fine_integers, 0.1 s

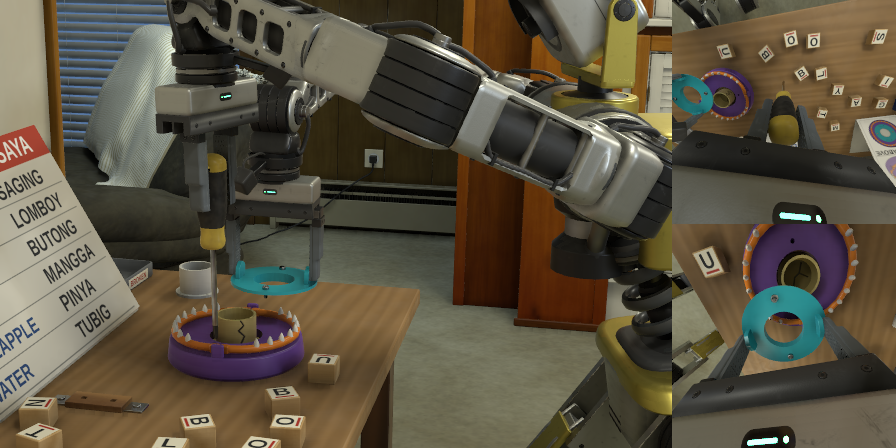R 429 -67 107, 1 0 -100, 98 -21 1, 97. L 483 183 260, -3 2 -100, 56 83 -1, 31. Base. Camera 366 1322 522, -1 -97 -25, -100 1 1
42935,-6741,10697,24371,19679,115,9702,48271,18274,25963,-9170,-29667,-92,3142,0,0,0

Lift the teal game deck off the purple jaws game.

39202,-10384,10497,24399,19685,2,8703,48265,18267,26002,-9168,-29671,-109,2173,-1,3,3
